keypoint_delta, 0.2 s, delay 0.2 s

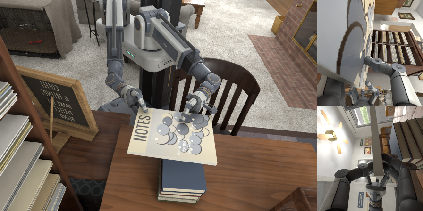R 0 528 518, 59 -14 -80, 15 99 -6, 10, tips 0 4 132, 12 30 147, -12 32 148. L 122 528 479, -58 7 -81, -3 -100 -7, 6, tips 0 -5 130, 12 -28 147, -12 -29 148. Camera 1448, 6 69 72, 100 -8 0

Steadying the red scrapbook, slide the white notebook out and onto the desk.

R499499500500496500502505500t500497501i500503500m500503500 L500500500501506500500493499t500487488i500516496m500516496
